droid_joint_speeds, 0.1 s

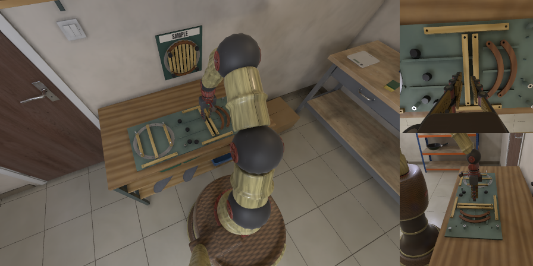R joints 14 26 30 90 0 33 -12, 594 -137 84, 0 0 -100, -3 -100 0, 23. Torso joints 243. Camera 40 162 938, 46 -21 -86, -41 -91 0

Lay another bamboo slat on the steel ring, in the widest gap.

[-0.02, 0.16, 0.04, -0.09, 0.00, -0.11, 0.02, 0.82, 0.000]
